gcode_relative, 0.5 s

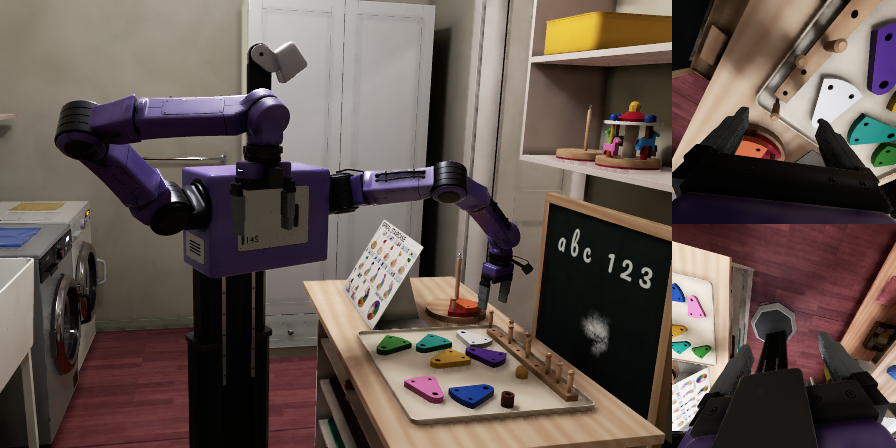R 386 -175 1259, 0 0 -100, 0 -100 0, 94. L 250 700 910, -9 -1 -100, 8 -100 0, 94. Base. Camera 1382 -738 1505, -79 58 -21, 59 81 3

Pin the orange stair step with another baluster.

T2 G91 G1 X103.5 Y-42.1 Z9.4 A0.3 B-2.6 C-7.4 S30.3
